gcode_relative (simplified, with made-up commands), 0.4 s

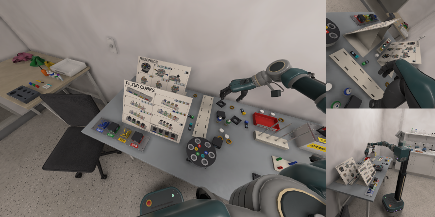R 461 -497 226, 12 -7 -99, 46 89 -1, 66, tips 15 6 125, 23 87 125, 6 87 126, -10 40 66, -22 39 59. Base. Head -14 51. Camera 126 -25 681, 61 -15 -78, -24 -97 0

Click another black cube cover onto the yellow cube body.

G91 G1 X16.0 Y-35.9 Z-79.1 A-0.2 B-0.9 C1.2 S65.6
